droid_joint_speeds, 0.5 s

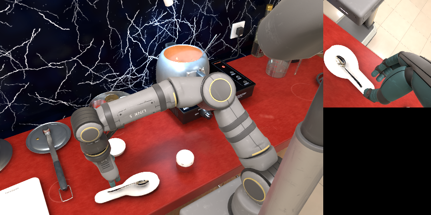R joints -8 44 74 85 139 -89 90, 322 325 168, 57 -17 -80, -81 4 -58, 26, tips 13 20 104, 18 59 105, 3 59 105. Torso joints 492. Camera -167 443 810, 66 -38 -65, -50 -86 0

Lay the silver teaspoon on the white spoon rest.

done
